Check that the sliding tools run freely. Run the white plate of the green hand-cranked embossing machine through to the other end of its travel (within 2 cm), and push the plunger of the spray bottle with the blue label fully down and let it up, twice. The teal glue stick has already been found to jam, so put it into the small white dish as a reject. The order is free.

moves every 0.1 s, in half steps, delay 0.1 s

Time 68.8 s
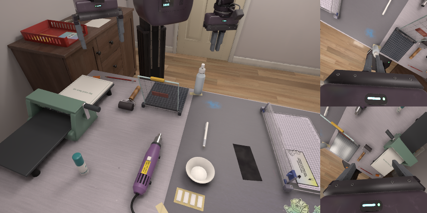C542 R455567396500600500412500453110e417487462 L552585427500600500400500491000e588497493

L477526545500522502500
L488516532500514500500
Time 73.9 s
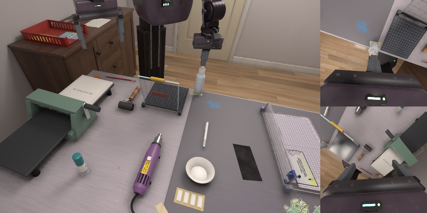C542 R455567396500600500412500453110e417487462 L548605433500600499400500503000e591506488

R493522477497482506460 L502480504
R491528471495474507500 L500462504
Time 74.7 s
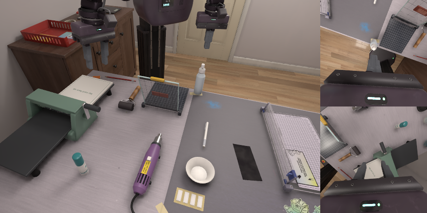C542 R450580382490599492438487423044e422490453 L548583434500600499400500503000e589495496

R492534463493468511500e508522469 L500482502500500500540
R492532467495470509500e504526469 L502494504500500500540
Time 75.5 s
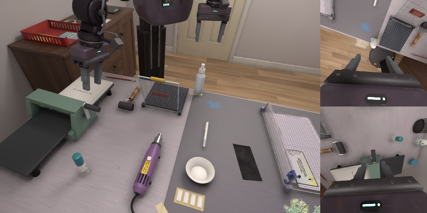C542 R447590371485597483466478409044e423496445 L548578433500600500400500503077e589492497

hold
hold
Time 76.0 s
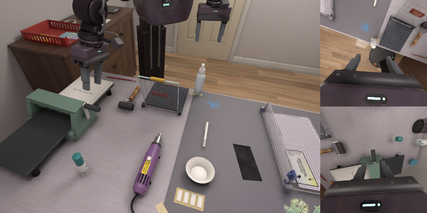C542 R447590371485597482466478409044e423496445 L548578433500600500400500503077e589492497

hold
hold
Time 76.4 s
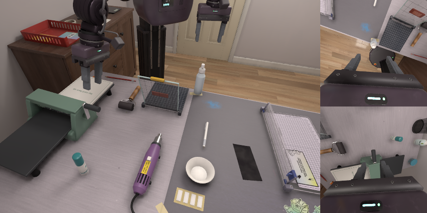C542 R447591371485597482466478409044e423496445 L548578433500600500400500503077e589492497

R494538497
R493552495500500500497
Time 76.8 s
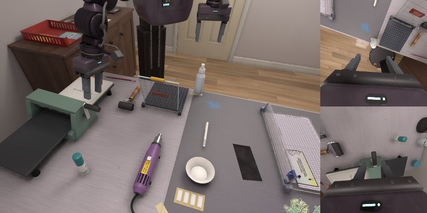C542 R446602369485597483466478409041e423500441 L548578433500600500400500503077e589492497

R491550495
R493546495498500500497
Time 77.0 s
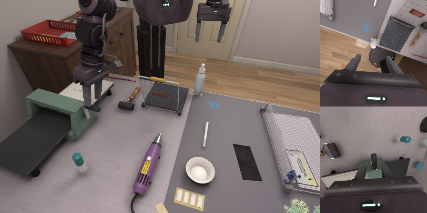C542 R445606369485597483466478409041e423502440 L548578433500600500400500503077e589492497

R496534496
R498522498500500500497
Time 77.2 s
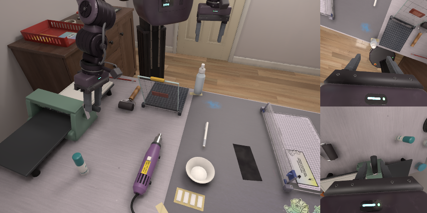C542 R444612368484597482465478409038e424505437 L548578433500600500400500503077e589492497

R498510500
hold
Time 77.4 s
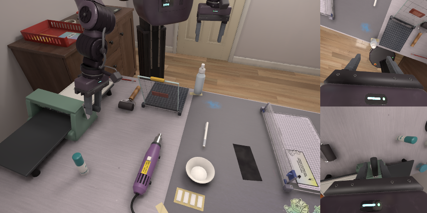C542 R444614367485597483466478409035e424506436 L548578433500600500400500503077e589492497

hold
R500496504500500500497
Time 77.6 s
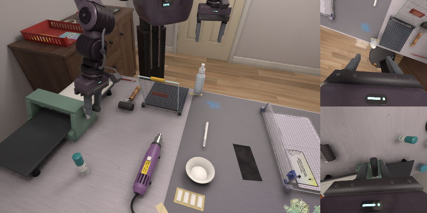C542 R444614367485597483465478409035e424506437 L548578433500600500400500503077e589492497

hold
R500498502498500500497
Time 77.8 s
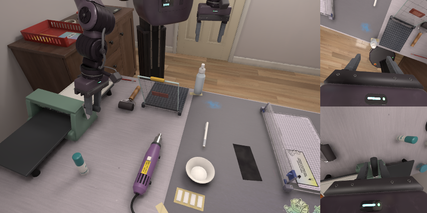C542 R444614367485597483465478409032e424506437 L548578433500600500400500503077e589492497

hold
R500498504500500500497
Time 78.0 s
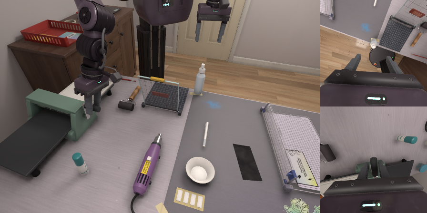C542 R444614367485597482465478409029e424506437 L548578433500600500400500503077e589492497

hold
R502496504500500500497
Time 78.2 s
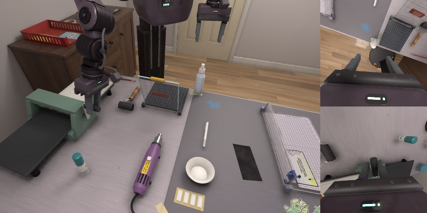C542 R444614367485597482465478409026e424506437 L548578433500600500400500503077e589492497

hold
R500498504500500500497
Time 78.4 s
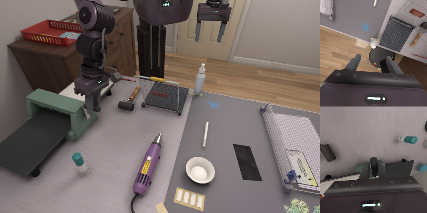C542 R444614367485597482465478409023e424506437 L548578433500600500400500503077e589492497

hold
R500498504500500500497
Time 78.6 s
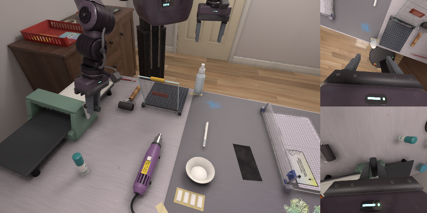C542 R444614367485597482465478409021e424506437 L548578433500600500400500503077e589492497

hold
R500498504500500500497
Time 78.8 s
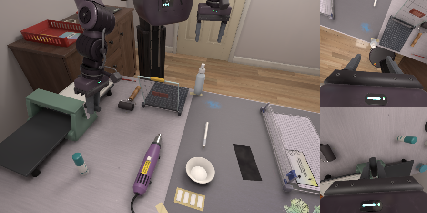C542 R444614367485597482466478409019e424506437 L548578433500600500400500503077e589492497

hold
R501498506
R504498514
R509500525
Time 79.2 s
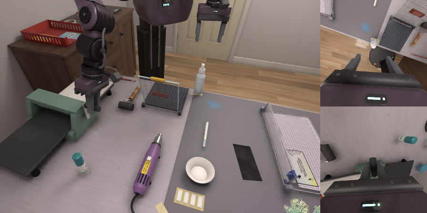C542 R444614367485597482466478409019e424506437 L548578433500600500400500503077e589492497

R515506539
R518516548
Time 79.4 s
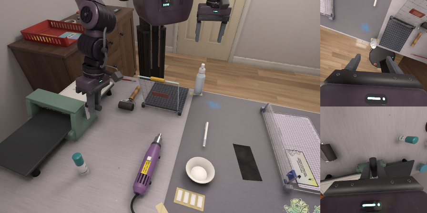C542 R445614370484597482466477409019e423506438 L548578433500600500400500503077e589492497

R518534552
R518550548
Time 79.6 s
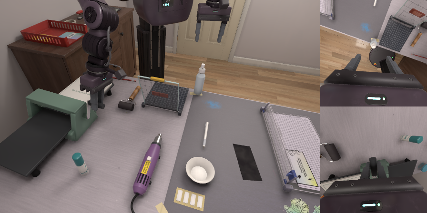C542 R447616375484597481466477409019e421506438 L548578434500600500400500503077e589492497

R512564535
R506574519
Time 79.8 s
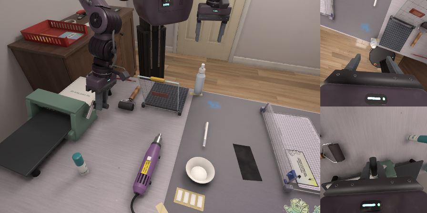C542 R448621378484597481466477409019e421508438 L548578434500600499400500503077e589492497

R500576498
R494570485
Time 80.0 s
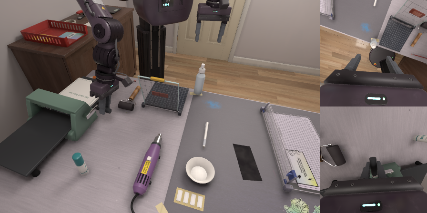C542 R448630379484597481466477409019e424513433 L548578433500600500400500503077e589492497

R489558471
R483544460
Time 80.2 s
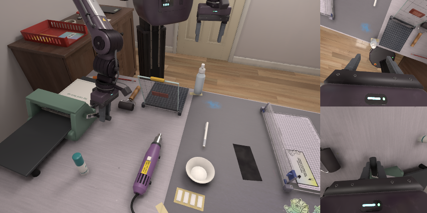C542 R447637375484597481466476409019e427517430 L548578433500600500400500503077e589492497

R478524448
R475504439
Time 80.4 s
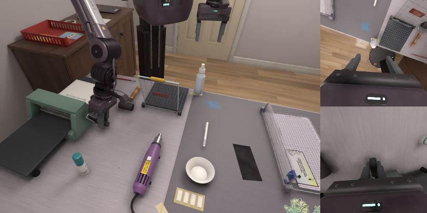C542 R445641370485597483466478408019e429520428 L549578434500600499400500503077e589492497

R474482435
R477462438
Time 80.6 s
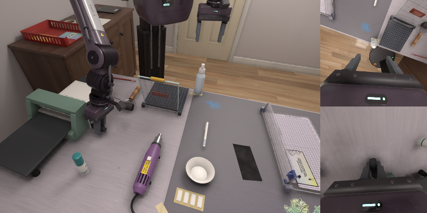C542 R442641363485597483466479408019e432521426 L549578433500600500400500503077e588492497

R483446454
R488432469
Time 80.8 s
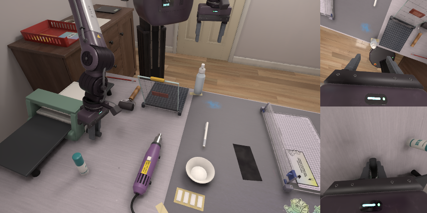C542 R440638358485597483466479408019e432521426 L548578433500600500400500503077e588492497

R497422488
R503418508e496456519
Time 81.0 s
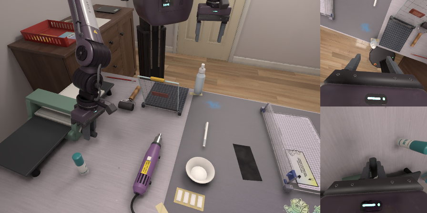C542 R439632355484597483466478409019e432518427 L548578433500600500400500503077e589492497

R512426531
R518434548
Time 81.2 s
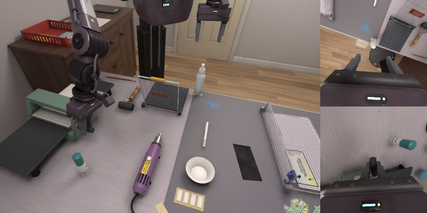C542 R439622355484597482466478409019e430511431 L548578433500600500400500503077e589492497

R524454564
R527474573
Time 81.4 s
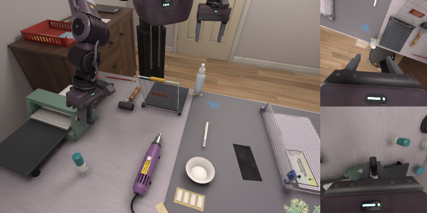C542 R441615360484597481466476409019e426506435 L548578433500600500400500503077e589492497

R527500577
R527522573 L500500500
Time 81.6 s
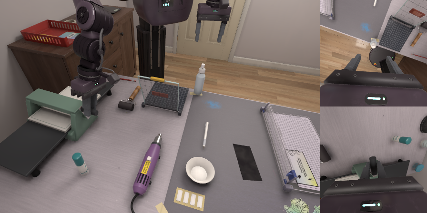C542 R444612367484597480466476409019e423505438 L548578434500600499400500503077e589492497

R524542564
R518556552
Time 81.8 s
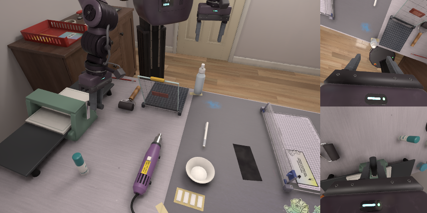C542 R446615374484597481466476409019e422506438 L548578434500600500400500503077e588492497

R512568537
R507574521 L502498504
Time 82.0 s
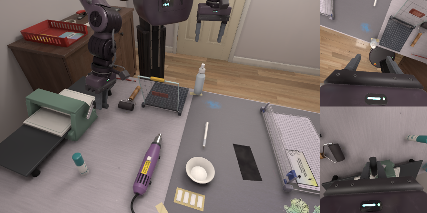C542 R448620378484597482466477409019e421507438 L548578433500600500400500503077e588492497

R500574502
R494572487
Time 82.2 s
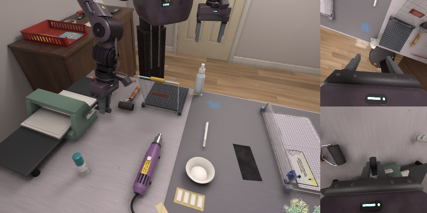C542 R448628379484597481466477409019e423510435 L548578433500600500400500503077e588492497

R489560471
R483548462
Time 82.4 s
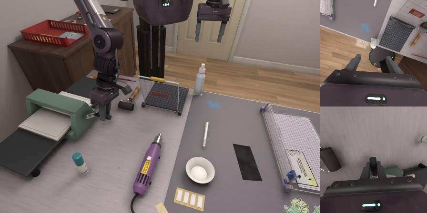C542 R447636375484597480466476409019e426516430 L548578433500600499400500503077e589492497

R480530450
R475510440
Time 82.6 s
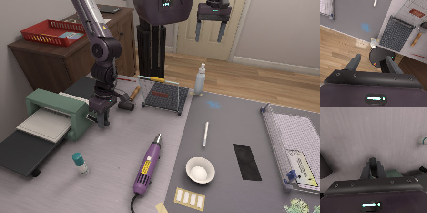C542 R445640371485597483466478409019e429519428 L549578434500600499400500503077e589492497

R474486435
R477466438
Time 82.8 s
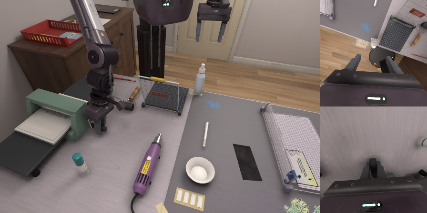C542 R443641364485597483466479408019e432521426 L549578433500600500400500503077e589492497

R482446452
R488432467
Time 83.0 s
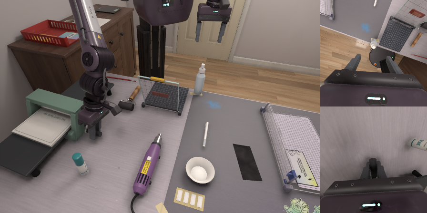C542 R440638358485597483466479408019e433520426 L548578433500600500400500503077e588492497

R494424487
R500420504
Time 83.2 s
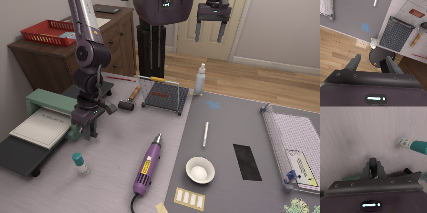C542 R439632355485597483466478408019e433519426 L548578433500600500400500503077e589492497

R509424527e489454525
R515432545
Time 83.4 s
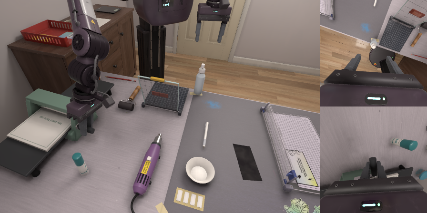C542 R439622355484597482466478409019e430511430 L548578433500600500400500503077e589492497

R523450562 L501498506
R526470571
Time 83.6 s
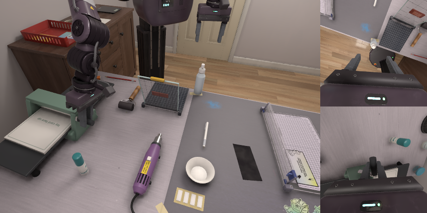C542 R441615359484597481466477409019e427506435 L548578433500600500400500503077e589492497

R529496577
R527516573
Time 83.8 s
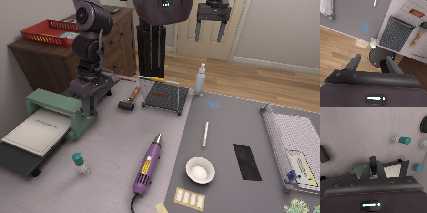C542 R443613365484597481466477409019e425505436 L548578433500600500400500503077e589492497

R524536566
R518552554
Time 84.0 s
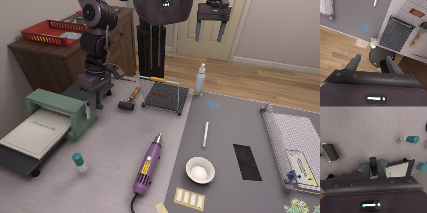C542 R446614372484597481466477409019e423505438 L548578434500600499400500503077e589492497

R513566539
R509574523
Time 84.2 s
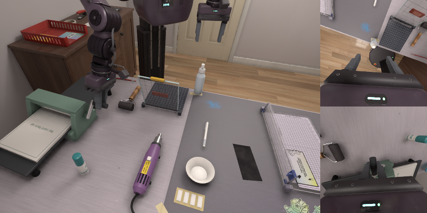C542 R448621379484597482466477409019e422508437 L548578433500600500400500503077e588492497

R500576504
R495572489
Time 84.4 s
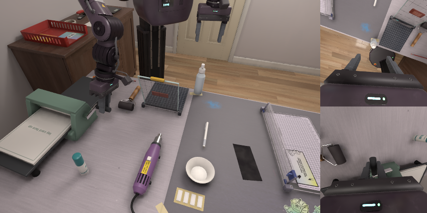C542 R448629379484597481466477409019e424512434 L548578433500600500400500503077e588492497

R492556479
R491540477
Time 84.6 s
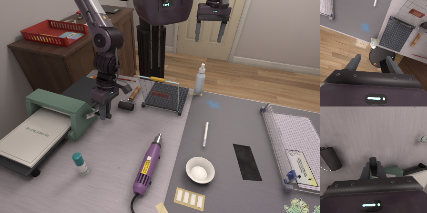C542 R447636376484597481466476409019e426515431 L548578433500600500400500503077e588492497

R492526481
R494516487
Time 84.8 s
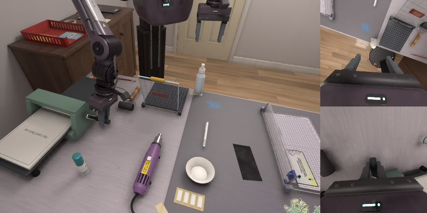C542 R446639373484597482466477409019e428517429 L548578433500600499400500503077e589492497

R495510495
hold
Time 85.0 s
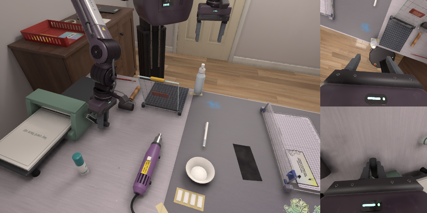C542 R446640372484597482466478409019e428518429 L548578433500600499400500503077e588492497

hold
hold
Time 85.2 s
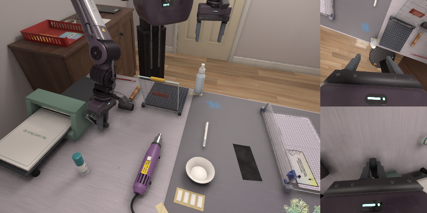C542 R445640372484597482466478409019e428518429 L548578433500600500400500503077e588492497

R500504502500500500521
hold
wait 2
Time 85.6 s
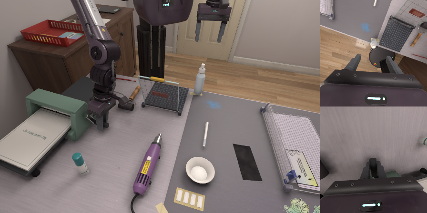C542 R445640372484597482466478409020e428518429 L548578433500600500400500503077e588492497

hold
R500498502
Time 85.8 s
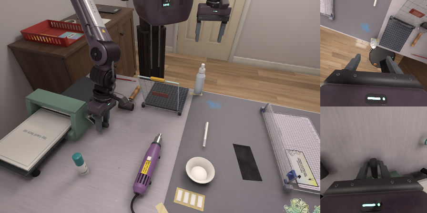C542 R445641372485597483466478409040e428518429 L548578433500600500400500503077e588492497

R500490504500500498504
R503478508
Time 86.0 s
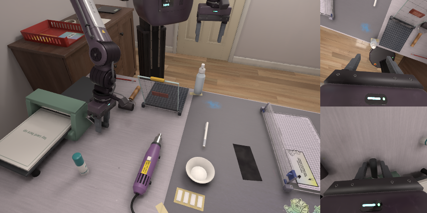C542 R445640372485597483466478409044e428518429 L548578433500600500400500503077e588492497

R505462509
R510442513
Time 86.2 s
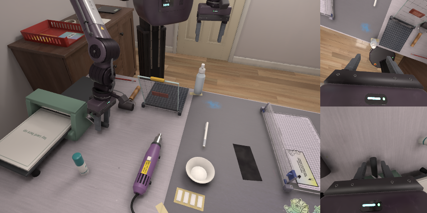C542 R446636372485597482466478409044e426516430 L548578433500600500400500503077e589492497

R508428513500500500507e491462523
R501424510500502498500e487462526
